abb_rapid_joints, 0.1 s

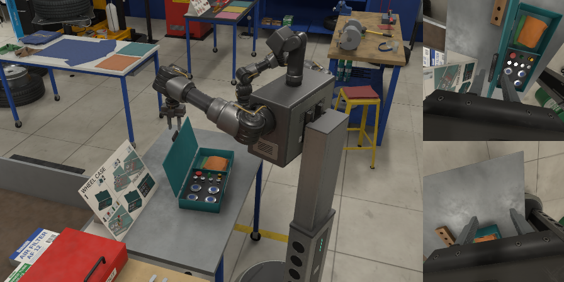R joints 90 38 -117 95 -64 -2 34, 519 -309 1015, -1 0 -100, -92 -39 0, 70. L joints 107 11 -118 79 -69 21 96, 598 143 1163, 0 0 -100, -88 -48 0, 35. Torso joints 933. Base. Camera -663 1276 2168, 56 -62 -54, -75 -66 -2
T_ROB_R: MoveAbsJ [90.2,37.9,-116.6,95.3,-63.6,-1.8,33.6], vmax, fine, tool0;
T_ROB_R: g_MoveTo 70.0;
T_ROB_L: MoveAbsJ [106.7,11.4,-118.5,78.7,-68.6,21.1,96.0], vmax, fine, tool0;
T_ROB_L: g_MoveTo 35.0;
Set_torso [933.0];
Set_base [0.0,0.0,0.0];

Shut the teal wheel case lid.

T_ROB_L: MoveAbsJ [105.8,12.8,-118.5,80.2,-68.1,19.5,96.6], vmax, fine, tool0;
T_ROB_L: g_MoveTo 32.0;
